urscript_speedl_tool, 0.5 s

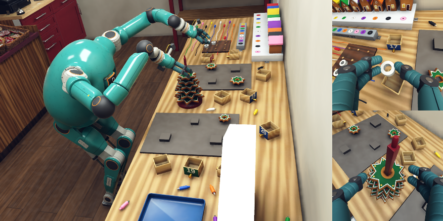R -19 689 1328, 61 72 33, 57 -11 -81, 76, tips 0 -47 146, 12 46 147, -12 46 147. L 138 733 1765, 75 64 16, 3 22 -98, 22, tips 0 21 146, 12 -18 146, -12 -18 147. Base. Camera 866, -8 56 83, 99 14 0

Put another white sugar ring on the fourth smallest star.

speedl(in_tool([-0.024, 0.108, -0.108, -0.16, 0.00, 0.14]), a=5) # right
rq_move(100) # right
set_thumb([0.000, 0.000, 0.000]) # right
set_index([0.000, 0.000, 0.000]) # right
set_middle([0.000, 0.000, 0.000]) # right
speedl(in_tool([0.048, 0.183, -0.138, -0.34, 0.09, 0.31]), a=5) # left
rq_move(216) # left
set_thumb([0.000, 0.002, 0.000]) # left
set_index([0.000, -0.002, -0.001]) # left
set_middle([0.000, 0.000, 0.000]) # left
set_base([0.000, 0.000, 0.000])
